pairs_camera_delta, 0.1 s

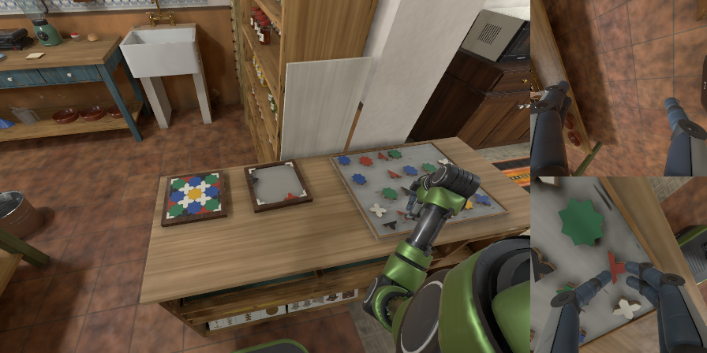R 503 121 773, -1 69 72, -35 67 -65, 18, tips 0 -18 145, 12 17 146, -12 17 146. L -509 615 588, -44 58 69, 89 37 26, 126, tips 0 75 145, 12 -74 147, -12 -74 146. Base. Head -12 47. Camera 1499, 0 -68 -73

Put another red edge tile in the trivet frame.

R: position x=-1 y=+9 z=+9 rotation rx=+0.4 ry=+0.2 rz=+0.2 grip=+1 thumb thumb_x=+0 thumb_y=+0 thumb_z=+0 index index_x=+0 index_y=+0 index_z=+0 middle middle_x=+0 middle_y=-1 middle_z=+0 | L: position x=+0 y=+0 z=+0 thumb thumb_x=+0 thumb_y=+0 thumb_z=+0 index index_x=+0 index_y=+0 index_z=-1 middle middle_x=+0 middle_y=+0 middle_z=+0 | base forward=+0 left=+0 turn_left=+0.0
